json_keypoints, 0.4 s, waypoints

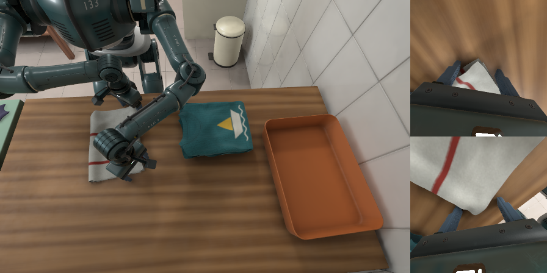R 323 120 15, 0 0 -100, -59 -81 0, 80. L 558 154 15, -1 1 -100, 81 -58 -1, 79. Base. Camera 751 349 665, -41 6 -91, 7 100 3
{"right": {"points": [322.3, 120.1, 135.2, 352.0, 160.5, 15.2, 293.1, 79.4, 15.2]}, "left": {"points": [558.8, 153.1, 134.7, 598.0, 124.9, 14.2, 517.7, 182.7, 15.2]}, "base": [0.0, 0.0, 0.000]}

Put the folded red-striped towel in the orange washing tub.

{"right": {"points": [322.1, 119.9, 128.6, 351.9, 160.2, 8.6, 293.0, 79.1, 8.6]}, "left": {"points": [558.6, 152.9, 127.9, 597.8, 124.8, 7.4, 517.6, 182.6, 8.4]}}
